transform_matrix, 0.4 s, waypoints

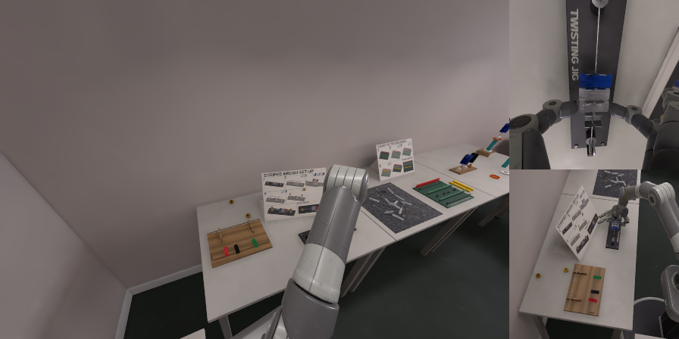R 380 -576 43, 12 -1 -99, 98 -12 12, 50, tips 0 -38 159, 30 117 163, 0 35 161, -30 117 164. Camera 19 116 850, 75 -38 -55, -45 -89 0
matrix: 0.121 0.985 0.125 0.380 0.993 -0.121 -0.009 -0.576 0.007 0.125 -0.992 0.043; gripper: 0.050; thumb: 0.000 -0.038 0.159; index: 0.030 0.117 0.163; middle: 0.000 0.035 0.161; ring: -0.030 0.117 0.164

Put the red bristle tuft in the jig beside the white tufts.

matrix: 0.125 0.985 0.122 0.388 0.992 -0.125 -0.009 -0.545 0.007 0.122 -0.993 0.084; index: 0.030 0.124 0.157; ring: -0.030 0.124 0.158
